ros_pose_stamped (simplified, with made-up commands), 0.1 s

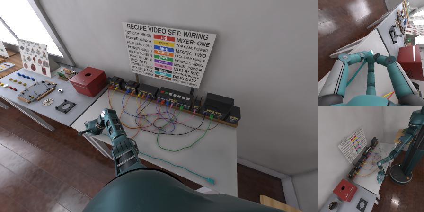R 631 301 41, 55 65 -52, 83 -36 42, 7, tips 0 -16 152, -2 -1 144, -14 8 152. Base. Head -18 50. Camera 103 -23 734, 62 -20 -76, -30 -95 0
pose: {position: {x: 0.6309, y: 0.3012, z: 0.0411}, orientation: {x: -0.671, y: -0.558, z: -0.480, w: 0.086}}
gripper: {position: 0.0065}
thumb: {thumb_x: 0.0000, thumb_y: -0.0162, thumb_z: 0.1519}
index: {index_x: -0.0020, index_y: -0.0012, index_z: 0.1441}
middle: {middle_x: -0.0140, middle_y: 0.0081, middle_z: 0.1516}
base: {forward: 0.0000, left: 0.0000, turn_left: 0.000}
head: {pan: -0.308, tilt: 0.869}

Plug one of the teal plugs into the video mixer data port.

pose: {position: {x: 0.6315, y: 0.3011, z: 0.0414}, orientation: {x: -0.671, y: -0.558, z: -0.481, w: 0.087}}
gripper: {position: 0.0000}
thumb: {thumb_x: 0.0000, thumb_y: -0.0048, thumb_z: 0.1467}
index: {index_x: -0.0016, index_y: -0.0005, index_z: 0.1446}
middle: {middle_x: 0.0001, middle_y: 0.0000, middle_z: 0.1436}
